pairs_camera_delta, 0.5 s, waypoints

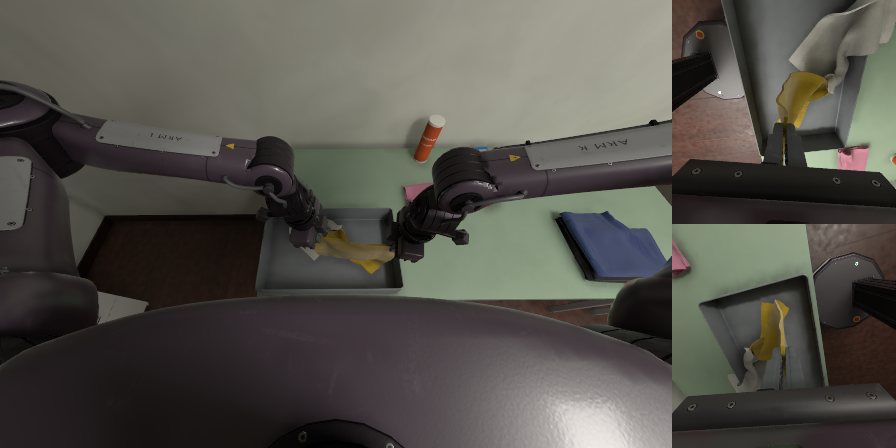R 150 58 574, -9 37 92, -15 91 -38, 4. L -50 37 603, 18 41 89, 15 -91 39, 3. Base. Head 0 62. Camera 851, 0 -47 -88

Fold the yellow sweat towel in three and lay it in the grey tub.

R: position x=-1 y=-19 z=-24 grip=+2 | L: position x=-1 y=-21 z=-21 rotation rx=+0.0 ry=+0.2 rz=-0.5 grip=-3 | base forward=+1 left=+0 turn_left=+0.0 | head pan=-0.6 tilt=+0.0
